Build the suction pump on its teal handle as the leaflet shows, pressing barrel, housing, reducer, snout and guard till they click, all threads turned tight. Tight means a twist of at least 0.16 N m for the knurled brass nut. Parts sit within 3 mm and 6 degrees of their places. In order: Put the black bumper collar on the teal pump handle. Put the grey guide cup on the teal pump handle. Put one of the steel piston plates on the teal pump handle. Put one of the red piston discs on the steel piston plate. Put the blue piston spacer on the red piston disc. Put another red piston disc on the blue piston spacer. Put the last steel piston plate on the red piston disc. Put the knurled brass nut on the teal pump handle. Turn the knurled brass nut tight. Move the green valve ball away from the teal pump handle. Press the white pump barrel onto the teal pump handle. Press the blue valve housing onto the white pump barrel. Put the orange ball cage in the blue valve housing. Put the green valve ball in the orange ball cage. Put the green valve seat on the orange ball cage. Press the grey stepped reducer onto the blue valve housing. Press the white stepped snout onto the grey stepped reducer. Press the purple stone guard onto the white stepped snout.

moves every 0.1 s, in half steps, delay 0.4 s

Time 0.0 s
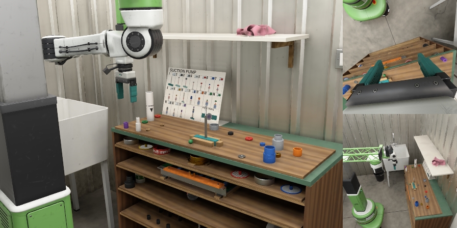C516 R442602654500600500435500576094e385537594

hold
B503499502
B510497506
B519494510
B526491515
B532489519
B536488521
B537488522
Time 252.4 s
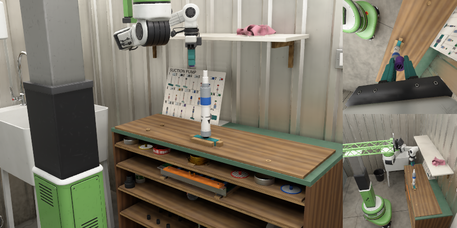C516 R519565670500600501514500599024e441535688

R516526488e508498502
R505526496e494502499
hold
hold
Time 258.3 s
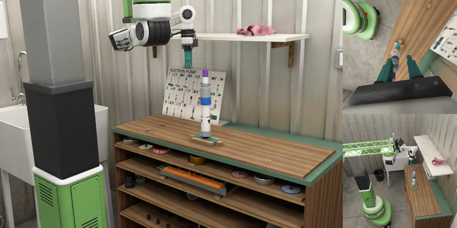C516 R512569675500600499514500599038e434536684

hold
hold
hold
hold
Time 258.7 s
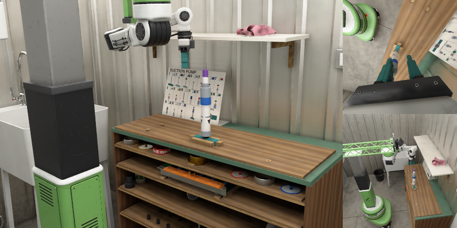C516 R509570678500600500514500599038e430535682

hold
hold
hold
hold
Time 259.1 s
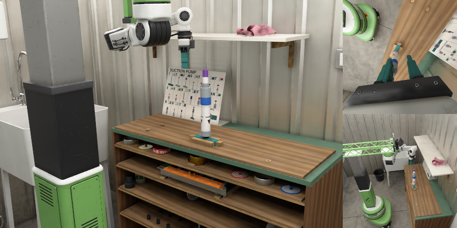C516 R509570678500600500514500599038e430535682

hold
hold
hold
hold
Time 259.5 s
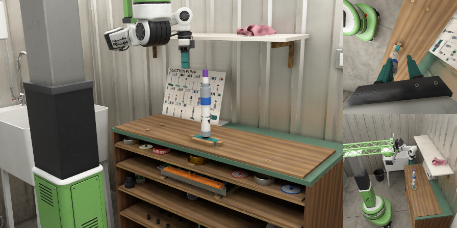C516 R509570678500600500514500599038e430535682

done
